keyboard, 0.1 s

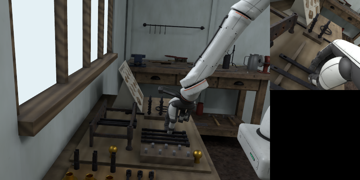R 180 443 1005, -14 99 1, 7 0 100, 5, tips 22 54 176, 33 80 177, 9 79 178, -14 58 86, -30 57 77. Base. Camera 481, 1 26 97, 100 -5 0

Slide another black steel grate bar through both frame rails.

> r4 x5 ring 0 0 -2 little 0 1 -2
